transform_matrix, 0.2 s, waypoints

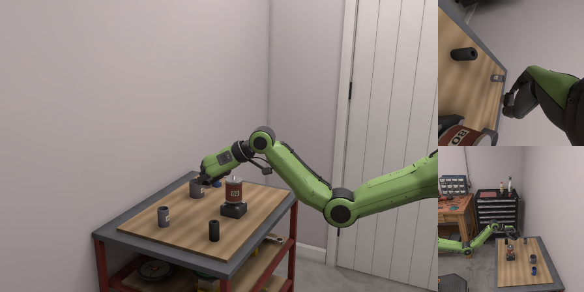R 758 -153 151, 54 -48 -69, 67 74 0, 21, tips 15 21 124, 15 71 125, 6 44 63, -10 42 57. Base. Camera 362 970 647, 29 -91 -31, -95 -30 -1
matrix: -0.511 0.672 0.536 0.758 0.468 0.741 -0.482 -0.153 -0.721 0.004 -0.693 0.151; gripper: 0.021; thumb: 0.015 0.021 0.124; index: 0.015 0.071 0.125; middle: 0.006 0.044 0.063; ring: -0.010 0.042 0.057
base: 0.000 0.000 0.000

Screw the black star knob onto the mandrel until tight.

matrix: -0.482 0.719 0.500 0.731 0.499 0.695 -0.518 -0.188 -0.720 0.000 -0.694 0.172; gripper: 0.006; thumb: 0.016 0.034 0.121; index: 0.016 0.058 0.122
